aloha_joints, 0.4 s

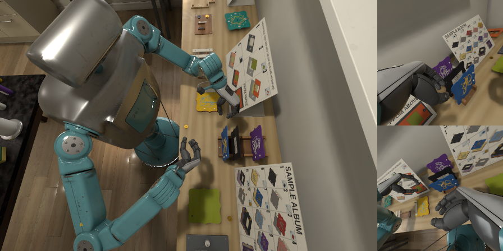R joints 63 58 -49 124 -79 65 -87, 386 -92 1088, -42 85 -32, 72 10 -69, 20, tips 15 29 125, 22 64 125, 4 64 126. L joints 46 14 -25 122 30 -105 49, 489 81 1039, 0 -36 -93, -100 3 -1, 18, tips 15 -29 124, 21 -63 125, 4 -63 125. Torso joints 315. Base. Camera 472 -216 1718, -16 28 -95, 94 32 -6
[0.795, 0.250, -0.442, 2.136, 0.516, -1.829, 0.860, 0.19, 0.015, -0.029, 0.124, 0.021, -0.063, 0.125, 0.004, -0.063, 0.125, 1.091, 1.012, -0.852, 2.164, -1.381, 1.131, -1.520, 0.21, 0.015, 0.029, 0.125, 0.022, 0.064, 0.125, 0.004, 0.064, 0.126, 0.315, 0.000, 0.000, 0.000]

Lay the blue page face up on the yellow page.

[0.945, 0.164, -0.704, 1.968, 0.320, -1.839, 1.333, 0.19, 0.015, -0.030, 0.124, 0.021, -0.062, 0.125, 0.004, -0.063, 0.125, 1.072, 1.050, -0.809, 2.136, -1.302, 1.133, -1.665, 0.21, 0.015, 0.029, 0.125, 0.022, 0.064, 0.125, 0.004, 0.064, 0.126, 0.315, 0.000, 0.000, 0.000]
